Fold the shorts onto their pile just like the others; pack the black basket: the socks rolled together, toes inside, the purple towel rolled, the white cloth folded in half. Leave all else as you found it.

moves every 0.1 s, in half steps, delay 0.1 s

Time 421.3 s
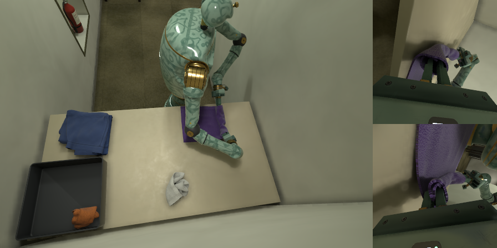C565 R593788368491558581448428546006e533748354 L588787414510549413525414455012e616719512

L496488529497500500500
L497488528497500500500
L497488528
L496488527
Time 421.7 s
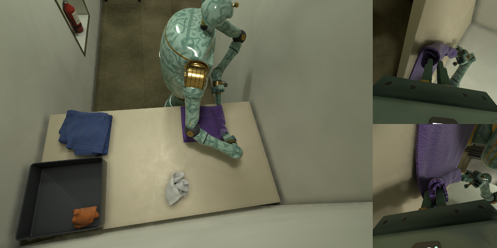C565 R593788368491558581448428546006e533748354 L587784422510547412526414457012e616718520

L496488527
L497488528
L496488527
L497492515
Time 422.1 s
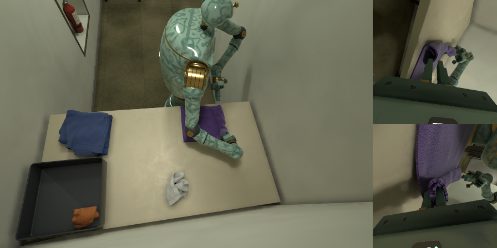C565 R593788368491558581448428546006e533748354 L586782428510547412526414457012e616716526

L499496506
hold
hold
L497500500496480539503
